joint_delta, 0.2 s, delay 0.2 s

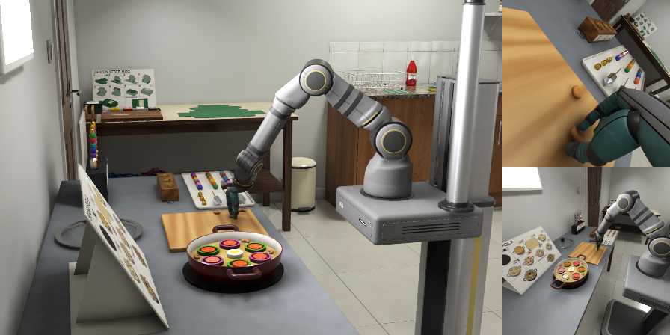R joints 15 44 -9 106 -69 27 122, 452 -253 828, 0 1 -100, 17 -99 -1, 11, tips 13 23 105, 13 56 106, 5 37 62. Torso joints 582. Base. Camera 782 1509 1424, -21 -95 -24, -98 21 0

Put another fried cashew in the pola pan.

R500501500500500500500489t500508500i501491500m500500500 B500500500
